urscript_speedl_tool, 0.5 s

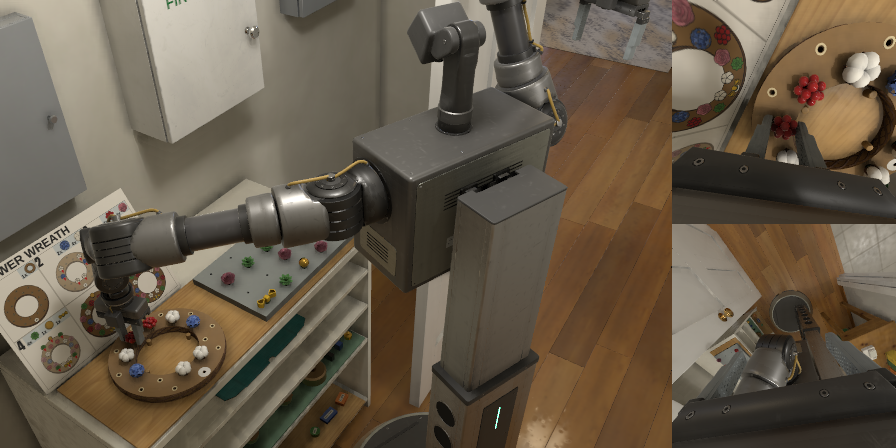R 525 545 1265, -10 99 -4, 61 3 -79, 110. L -513 1142 1042, 0 100 0, 96 0 -29, 33. Base. Camera 2031, -2 62 79, 100 3 0

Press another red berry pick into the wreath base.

speedl(in_tool([0.000, 0.000, 0.000, 0.00, 0.00, 0.00]), a=5) # right
rq_move(0) # right
speedl(in_tool([0.000, -0.001, -0.004, 0.00, 0.00, 0.00]), a=5) # left
rq_move(145) # left
set_base([0.000, 0.000, 0.000])
